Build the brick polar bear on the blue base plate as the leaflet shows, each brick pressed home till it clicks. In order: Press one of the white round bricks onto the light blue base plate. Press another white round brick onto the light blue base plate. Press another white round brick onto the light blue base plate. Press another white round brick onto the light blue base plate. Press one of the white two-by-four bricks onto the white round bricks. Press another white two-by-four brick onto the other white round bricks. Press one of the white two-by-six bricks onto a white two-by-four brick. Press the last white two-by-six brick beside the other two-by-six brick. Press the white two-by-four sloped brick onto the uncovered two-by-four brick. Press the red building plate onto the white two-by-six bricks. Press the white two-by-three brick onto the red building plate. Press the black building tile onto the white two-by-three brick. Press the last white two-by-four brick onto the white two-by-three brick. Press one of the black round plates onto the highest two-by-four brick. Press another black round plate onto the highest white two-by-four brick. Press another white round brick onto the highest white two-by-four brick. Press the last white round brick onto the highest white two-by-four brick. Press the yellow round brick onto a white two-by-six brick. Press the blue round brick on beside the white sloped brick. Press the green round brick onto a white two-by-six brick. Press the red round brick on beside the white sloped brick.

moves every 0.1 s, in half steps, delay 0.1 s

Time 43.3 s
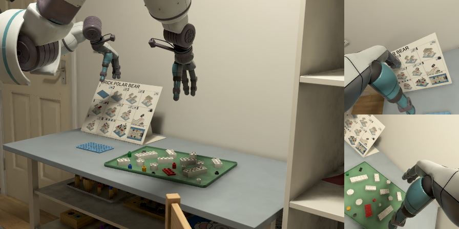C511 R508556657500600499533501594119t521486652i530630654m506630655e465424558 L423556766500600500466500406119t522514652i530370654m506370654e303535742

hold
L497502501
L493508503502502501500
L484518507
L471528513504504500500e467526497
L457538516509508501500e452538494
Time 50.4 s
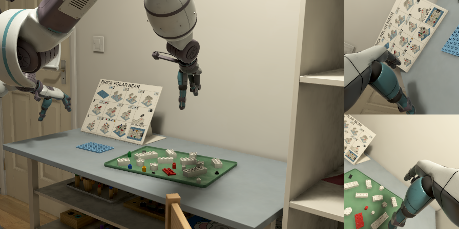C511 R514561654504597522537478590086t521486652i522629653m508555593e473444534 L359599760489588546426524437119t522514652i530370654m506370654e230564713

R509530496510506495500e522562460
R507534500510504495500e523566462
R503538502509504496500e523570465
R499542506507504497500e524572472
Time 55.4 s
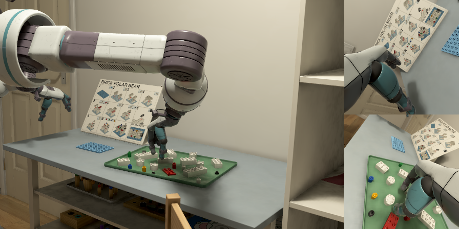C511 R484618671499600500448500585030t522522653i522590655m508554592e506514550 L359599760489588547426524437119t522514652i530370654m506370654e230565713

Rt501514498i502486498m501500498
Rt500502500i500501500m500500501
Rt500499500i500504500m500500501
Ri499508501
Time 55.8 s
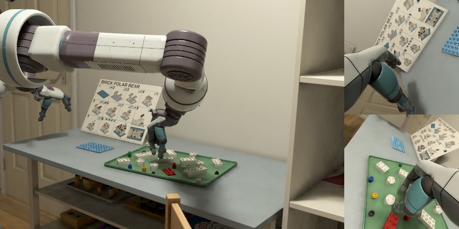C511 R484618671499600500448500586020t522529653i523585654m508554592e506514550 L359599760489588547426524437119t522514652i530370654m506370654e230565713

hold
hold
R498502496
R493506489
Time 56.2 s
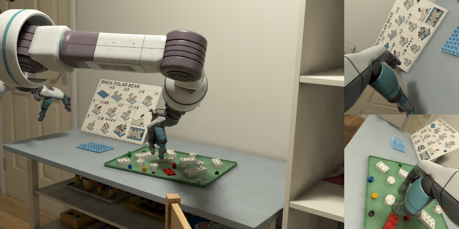C511 R484618671499600500448500586026t521526653i522590655m508554593e506514550 L359599760489588547426524437119t522514652i530370654m506370654e230565713

R490512482499500497500
R490520485
R495528490
R498534496
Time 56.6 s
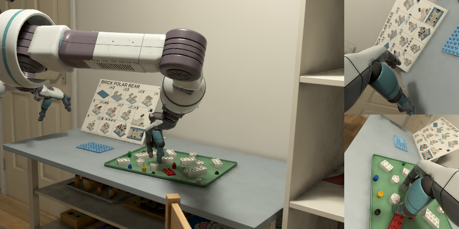C511 R482622668501600500448501586026t521526653i522590655m508554593e506514549 L359599760489588547426524437119t522514652i530370654m506370654e230565713

R500534500
R500528500
R500522500
R500516500
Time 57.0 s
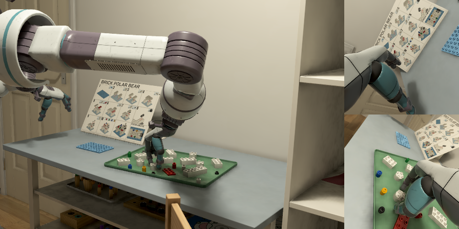C511 R482628668501600500448501585026t521526653i522590655m508554593e507516551 L359599760489588547426524437119t522514652i530370654m506370654e230565713

R500512500
R500508500
R501506498
R501504498
R501502498
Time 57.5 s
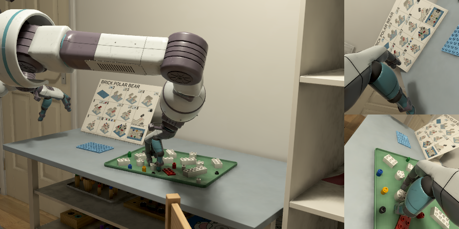C511 R482629668500600500448500586026t521526653i522590654m508554593e507516552 L359599760489588547426524437119t522514652i530370654m506370654e230565713

Ri499501500
hold
hold
R500494500
R500490500
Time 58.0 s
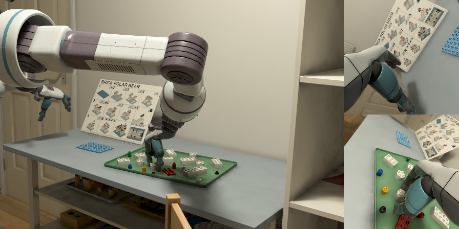C511 R482629668500600500448500586027t521525653i522590655m508554593e507516551 L359599760489588547426524437119t522514652i530370654m506370654e230565713

R502490501
R500496500
hold
hold
Rt500501500i500499500
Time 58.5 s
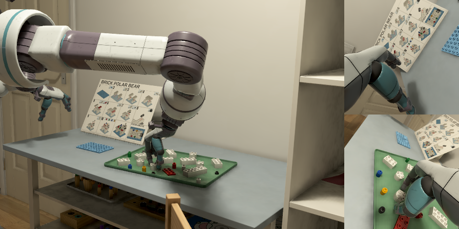C511 R482628668501600500448501586027t521525653i522590655m508554593e507516551 L359599760489588547426524437119t522514652i530370654m506370654e230565713

Rt500505500i501496500
R499500502
Ri500496500
Rt500503500i500496500
Rt500503500i500496500
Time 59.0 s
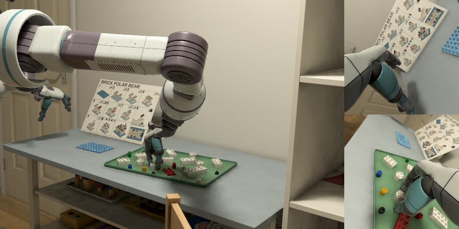C511 R482628668501600500448501585020t522530653i523586655m508554593e507516551 L359599760489588547426524437119t522514652i530370654m506370654e230565713

Rt500503500i501496500
Rt500503500i501496500
Rt499503500i500496500
Rt500503499i500496499
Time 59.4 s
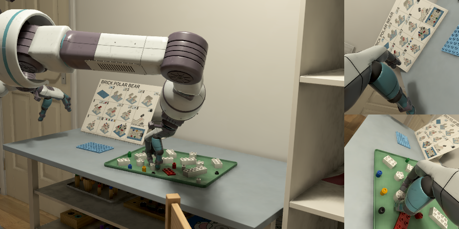C511 R482628668501600500448501586015t522533653i523582655m508554593e507516551 L359599760489588547426524437119t522514652i530370654m506370654e230565713

Rt501514497i502486496m500500497
Rt503524493i504476492m500499496
Rt503528491i504474491
Rt503528491i504473491m500500496
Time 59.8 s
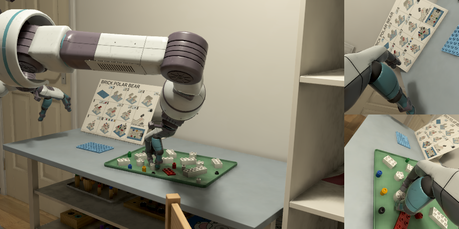C511 R482628668501600500448501586012t522535653i524580654m508554589e507516551 L359599760489588547426524437119t522514652i530370654m506370654e230565713

Rm500500496
R500498500m500500496
R500494500m500500496
R494478506500496500500
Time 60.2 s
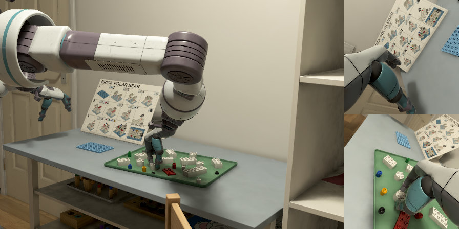C511 R482627668501600500448501586012t521535653i523580654m509554585e507516551 L359599760489588547426524437119t522514652i530370654m506370654e230565713

R485462514500492500500m500500496
R465458535500490500500
R447462557500488500500m500500497
R432472571497486501500m500501498
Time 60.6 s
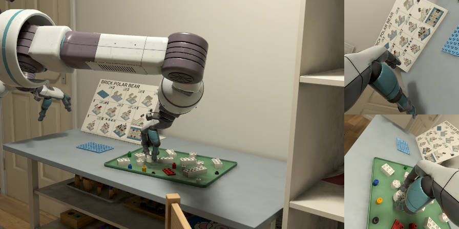C511 R475619675501600500442500581012t521535653i523580654m509554581e508518555 L359599760489588547426524437119t522514652i530370654m506370654e230565713

R426480577499486502500
R425488578500488500500m500502498
R425492578500490500500
R423492577500490500500e508540596
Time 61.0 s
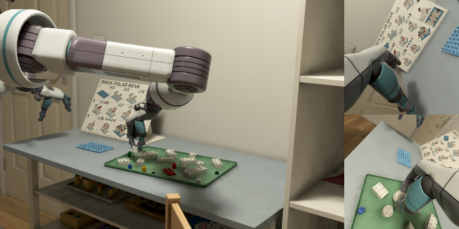C511 R458616692500600499435501576013t521535653i523580654m509556578e511528573 L359599760489588547426524437119t522514652i530370654m506370654e230565713

R423494577502492501500e502538597
R424496580502492501500e499536599
R423500577500492500500
R423500577501492498500
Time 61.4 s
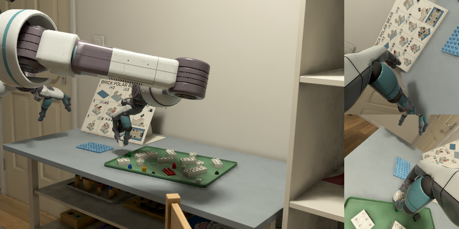C511 R441615709500600499430501571013t521535653i523580654m509556578e511536595 L359599760489588547426524437119t522514652i530370654m506370654e230565713

R423500577503492499500
R425502578502490501500
R425506578500490500500e472526605
R423508577502490501500e466522603
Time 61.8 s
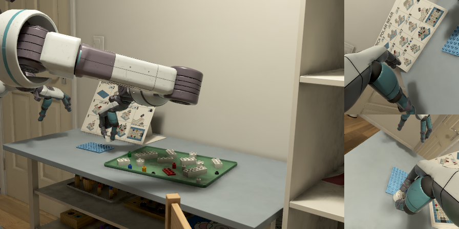C511 R425616727500600499425501566013t521535653i523580654m509556578e506544619 L359599760489588547426524437119t522514652i530370654m506370654e230565713

R424508576503490499500
R433512569501488498500
R441516560500488500500
R452522548502488501500
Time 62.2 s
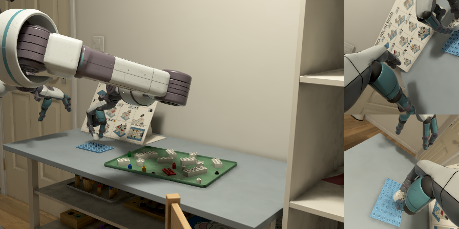C511 R410619742501600498419501559013t521535653i523580654m509556578e496549639 L359599760489588547426524437119t522514652i530370654m506370654e230565713

R464526537503490499500
R480528521503494499500e482512526
R492524509502496501500e493504512
R499514502e498502503
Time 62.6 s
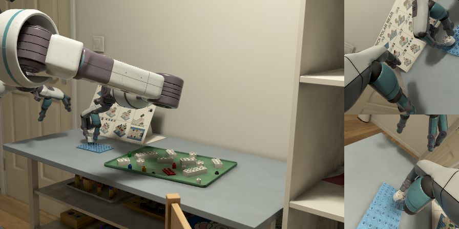C511 R404625747500600499416501554013t521535653i523580654m509556578e492552646 L359599760489588546426524437119t522514652i530370654m506370654e230565713

Re498504499
hold
hold
R499506502500502500500
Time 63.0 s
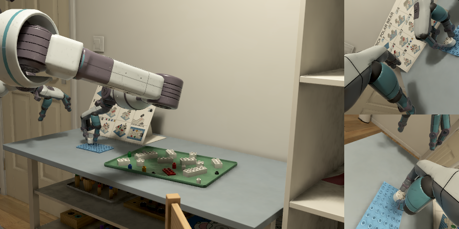C511 R404625747500600499416500554013t521535653i523580654m509556578e492553645 L359599760489588547426524437119t522514652i530370654m506370654e230565713

R500508504500504500500
R501508503
R500504500
R500504500
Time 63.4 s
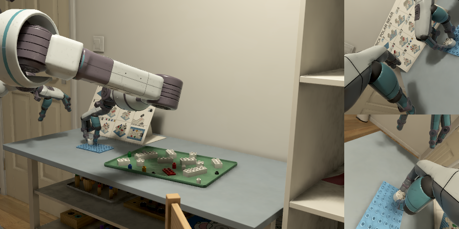C511 R404627748500600499417501556013t521535653i523580654m509556578e491554646 L359599760489588546426524437119t522514652i530370654m506370654e230565713

hold
R500502500
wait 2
R500508500
R500514500
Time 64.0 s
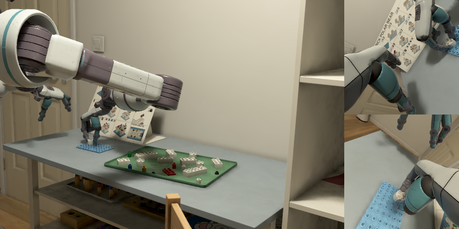C511 R404627748500600500417500555013t521535653i523580654m509556578e491554646 L359599760489588547426524437119t522514652i530370654m506370654e230565713

R500520500
R500522500
R500520500
R500522500
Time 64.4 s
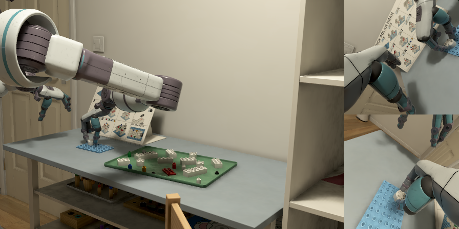C511 R404628748500600500417500555013t521535653i523580654m509556578e491555646 L359599760489588547426524437119t522514652i530370654m506370654e230565713

hold
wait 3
R500504500t501514496i502486496
Rt500501500i500499500
Rt500499500i500501500
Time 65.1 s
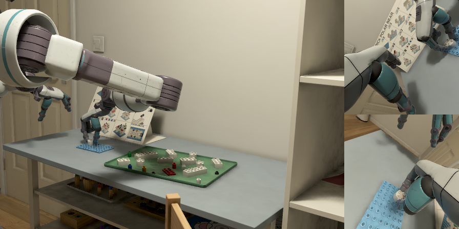C511 R404628748500600500417500555015t521533653i523580654m509556578e491555646 L359599760489588546426524437119t522514652i530370654m506370654e230565713

hold
Rt500500499i500501500
R500498500t500499500
R502480497t500496500i499505500m500500501
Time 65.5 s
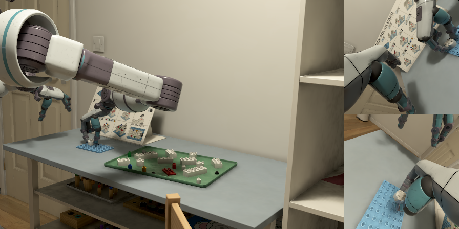C511 R404628748500600499417500555017t521532653i523582655m509556578e491555645 L359599760489588547426524437119t522514652i530370654m506370654e230565713

R508458491t501493501i499509500m500499506
R524444475i499508500m500497509
R542442458500498500500t500497500i499504500m500498509
R559452440m500500507e544462435
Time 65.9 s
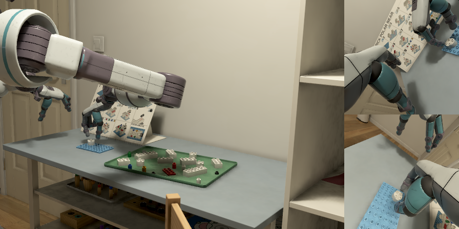C511 R409617743501600500417501555026t522526653i522591655m509554587e496550639 L359599760489588546426524437119t522514652i530370654m506370654e230565713

R568468429i500499500m500501506e546462420
R573480425497498501500m500500503
R575486426m500500503
R576492424497498501500
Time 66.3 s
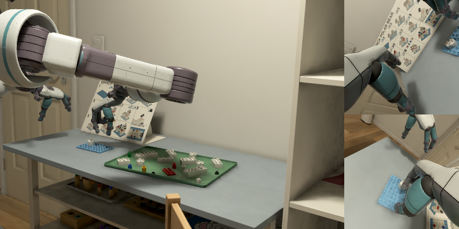C511 R425612727501600500416501554026t521526653i522590655m509554592e505543620 L359599760489588546426524437119t522514652i530370654m506370654e230565713

R575496422
R575500422500498500500e522470406
R576502424e518466408
R576502424498498499500e512468409
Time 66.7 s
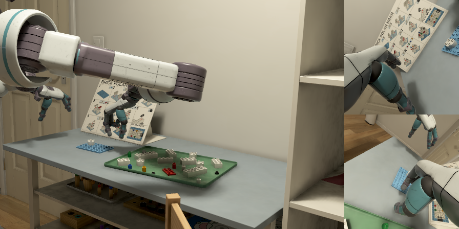C511 R441611710500600501415500553026t521526653i522590655m509554593e511536599 L359599760489588546426524437119t522514652i530370654m506370654e230565713

R576506424e508472409
R575508426497498501500e505468414
R572512427
R568512434500498500500
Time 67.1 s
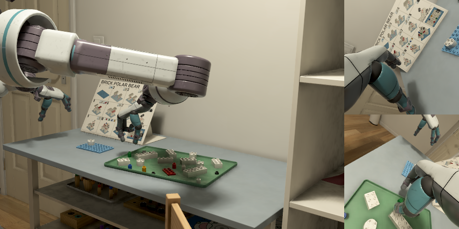C511 R458612693500600500415500552026t521526653i522590655m509554593e512530579 L359599760489588546426524437119t522514652i530370654m506370654e230565713

R558518442
R544524454498498499500
R532530466
R520530482
